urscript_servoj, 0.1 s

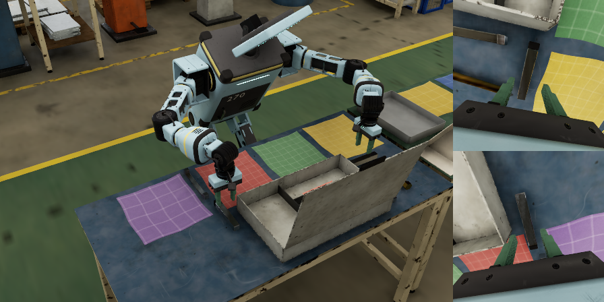R joints 120 50 -83 70 87 -95 23, 611 -406 88, 0 0 -100, -4 -100 0, 48. L joints 120 34 -84 71 86 -95 -55, 631 256 81, 0 1 -100, -100 4 0, 56. Torso joints 342. Base. Camera 1701 -1045 1272, -68 41 -61, 51 86 -1
servoj([2.0941, 0.8652, -1.4511, 1.2305, 1.5203, -1.6563, 0.4020]) # right
rq_move(144) # right
servoj([2.0870, 0.5946, -1.4577, 1.2440, 1.5020, -1.6540, -0.9678]) # left
rq_move(125) # left
set_torso([0.342])
set_base([0.000, 0.000, 0.0000])

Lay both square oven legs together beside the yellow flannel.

servoj([2.0589, 0.8629, -1.4581, 1.2237, 1.5088, -1.6151, 0.3999]) # right
servoj([2.0658, 0.5944, -1.4885, 1.2404, 1.4981, -1.6054, -0.9701]) # left
